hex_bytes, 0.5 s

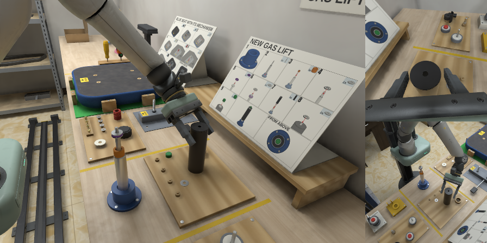R 66 362 549, 57 61 -55, -69 0 -72, 71. Camera 1257, 2 50 86, 100 -4 0

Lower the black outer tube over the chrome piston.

7FD809806800800800B86
